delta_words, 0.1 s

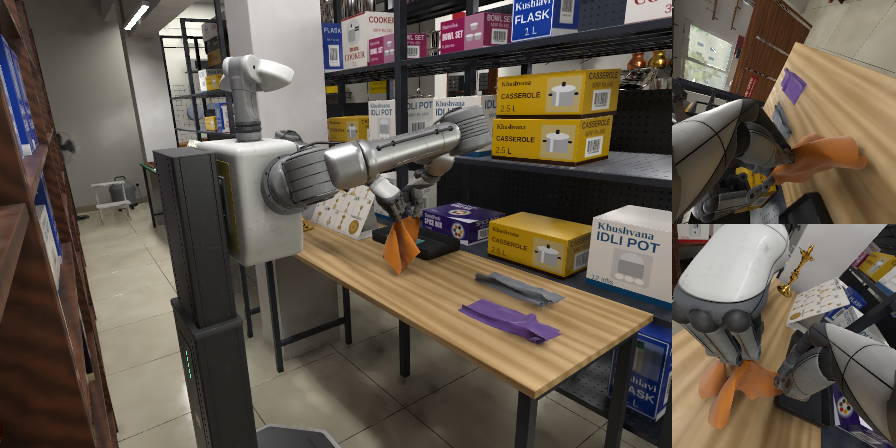R 246 398 1429, -3 100 -2, -48 0 88, 0, tips 18 44 133, 18 59 134, 7 49 68, -11 46 60. L 185 398 1389, 39 89 24, -53 0 85, 0, tips 17 -43 136, 18 -58 136, 7 -49 68, -11 -47 61. Base. Camera 597, -2 28 96, 100 6 0

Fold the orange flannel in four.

R right 1 down 2 away 1 tipaway 0t501513495i502487495m500500500r500499501 L right 2 down 1 away 1 tipaway 0t502487496i501509497m500501500r500501500 B500500500
